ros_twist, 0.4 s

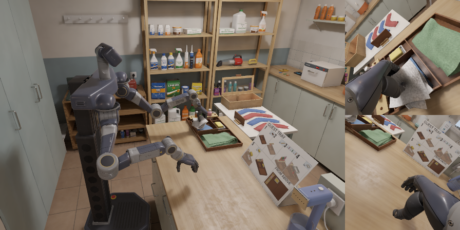R 494 -282 93, -4 14 -99, 96 27 0, 67, tips 15 6 125, 21 88 125, 4 88 125, -13 89 122, -28 90 109. L 664 294 89, -18 -4 -98, -96 -21 18, 8, tips 11 -42 121, 21 -65 126, 3 -65 126, -12 -66 122, -27 -87 110. Base. Camera 376 -1276 927, 4 89 -45, 100 -4 1

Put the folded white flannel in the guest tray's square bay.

right_twist: {linear: {x: 0.000, y: 0.000, z: 0.000}, angular: {x: 0.00, y: 0.00, z: 0.00}}
right_gripper: {position: 0.067}
right_thumb: {thumb_x: 0.000, thumb_y: 0.000, thumb_z: 0.000}
right_index: {index_x: 0.000, index_y: 0.000, index_z: 0.000}
right_middle: {middle_x: 0.000, middle_y: 0.000, middle_z: 0.000}
right_ring: {ring_x: 0.000, ring_y: 0.000, ring_z: 0.000}
right_little: {little_x: 0.000, little_y: 0.000, little_z: 0.000}
left_twist: {linear: {x: 0.072, y: 0.016, z: -0.052}, angular: {x: -0.04, y: 0.12, z: -0.01}}
left_gripper: {position: 0.000}
left_thumb: {thumb_x: 0.000, thumb_y: 0.000, thumb_z: 0.000}
left_index: {index_x: 0.000, index_y: 0.000, index_z: 0.000}
left_middle: {middle_x: 0.000, middle_y: 0.000, middle_z: 0.000}
left_ring: {ring_x: 0.000, ring_y: 0.000, ring_z: 0.000}
left_little: {little_x: 0.000, little_y: 0.000, little_z: 0.000}
cmd_vel: {linear: {x: 0.000, y: 0.000}, angular: {z: 0.000}}
